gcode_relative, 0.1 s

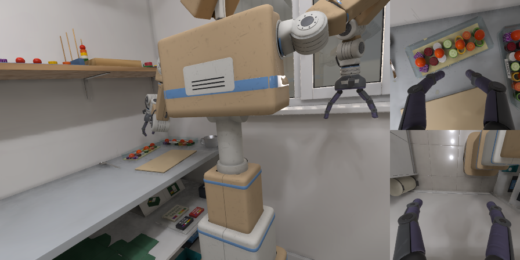R 248 -382 227, 0 0 -100, 0 100 0, 126, tips 0 -74 146, 0 74 147. L 185 678 146, 5 37 -93, 99 -12 0, 41, tips 0 29 146, 0 -28 147. Base. Camera -718 -367 381, 79 59 -18, 57 -81 -12

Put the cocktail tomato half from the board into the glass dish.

M2
